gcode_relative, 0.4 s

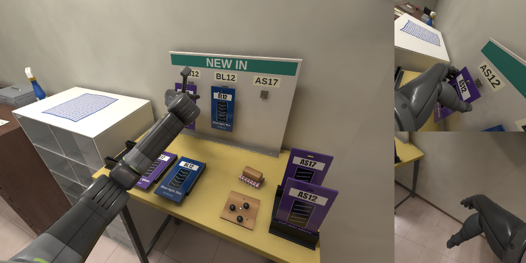R 334 -499 257, 0 0 -100, 100 0 0, 96, tips 15 -12 123, 21 106 124, 4 106 125, -13 107 122, -28 104 102. L 728 391 207, 95 -1 -32, -2 -100 -1, 85, tips 15 2 125, 21 -99 126, 4 -97 125, -13 -98 122, -28 -95 107. Base. Head 26 29. Camera 123 38 501, 74 38 -55, 43 -90 -4

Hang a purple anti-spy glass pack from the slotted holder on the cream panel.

T2 G91 G1 X22.8 Y-0.9 Z-2.0 A-0.1 B-7.7 C0.0 S69.9
